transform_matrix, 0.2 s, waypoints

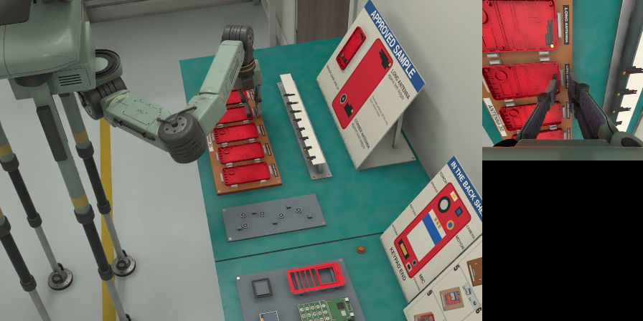R 641 7 41, 12 0 -99, 99 -5 12, 19. Base. Camera 423 -1399 1203, 9 71 -70, 98 -17 -5
matrix: 0.047 0.992 0.119 0.641 0.999 -0.048 0.004 0.007 0.009 0.119 -0.993 0.041; gripper: 0.019
base: 0.000 0.000 0.000

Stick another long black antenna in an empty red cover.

matrix: 0.185 0.976 0.115 0.645 0.982 -0.189 0.022 0.009 0.043 0.109 -0.993 0.053; gripper: 0.022
